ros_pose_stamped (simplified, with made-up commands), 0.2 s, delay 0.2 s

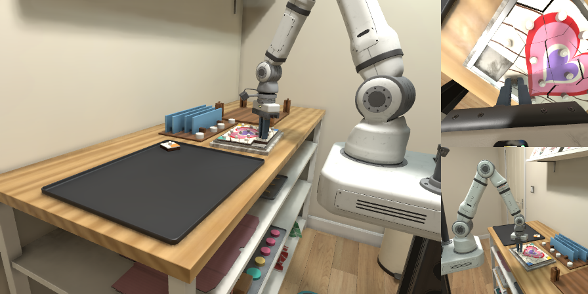R 413 -123 922, 0 1 -100, 76 -65 0, 11. Base. Camera 107 847 1200, 42 -85 -31, -89 -45 4
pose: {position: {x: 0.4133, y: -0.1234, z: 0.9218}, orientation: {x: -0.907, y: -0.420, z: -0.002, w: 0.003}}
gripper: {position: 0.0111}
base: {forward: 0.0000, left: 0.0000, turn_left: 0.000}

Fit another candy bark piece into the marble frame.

pose: {position: {x: 0.4134, y: -0.1234, z: 0.9220}, orientation: {x: -0.907, y: -0.420, z: -0.002, w: 0.003}}
gripper: {position: 0.0261}
base: {forward: -0.0001, left: 0.0000, turn_left: 0.000}
